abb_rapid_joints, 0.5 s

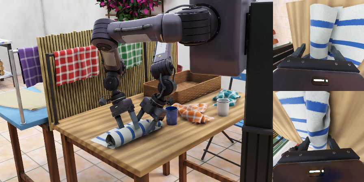R joints 81 6 -124 110 -46 -51 107, 364 54 39, 49 24 -84, -86 28 -42, 61. L joints 88 8 -125 75 -75 28 45, 393 106 45, -46 15 -88, 83 -27 -48, 90. Torso joints 784. Camera -248 1131 583, 48 -83 -29, -87 -49 -5
T_ROB_R: MoveAbsJ [81.3,6.1,-124.3,110.5,-46.3,-51.4,106.6], vmax, fine, tool0;
T_ROB_R: g_MoveTo 61.1;
T_ROB_L: MoveAbsJ [87.7,8.3,-125.3,75.1,-74.8,27.7,45.4], vmax, fine, tool0;
T_ROB_L: g_MoveTo 90.2;
Set_torso [784.4];

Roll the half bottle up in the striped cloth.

T_ROB_R: MoveAbsJ [83.3,11.7,-123.3,110.3,-40.3,-39.6,101.6], vmax, fine, tool0;
T_ROB_R: g_MoveTo 51.3;
T_ROB_L: MoveAbsJ [92.3,20.5,-123.4,89.5,-69.1,15.6,49.1], vmax, fine, tool0;
T_ROB_L: g_MoveTo 94.2;
